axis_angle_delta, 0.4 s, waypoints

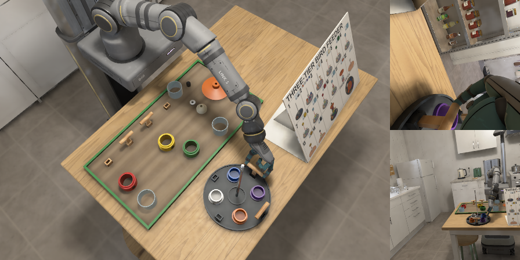R 688 -48 71, -3 -43 -90, 100 -2 -2, 38, tips 13 4 105, 13 72 105, 5 37 53. Base. Camera 811 -401 1001, -35 32 -88, 76 65 -7

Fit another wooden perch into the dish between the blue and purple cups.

position: -0.2 0.1 -0.9; rotation: -0.62 -0.78 0.02 2.0; gripper: 2.3; thumb: -0.1 0.9 0.0; index: 0.1 -0.9 0.0; middle: 0.0 0.0 0.0
base: 0.0 0.0 0.0
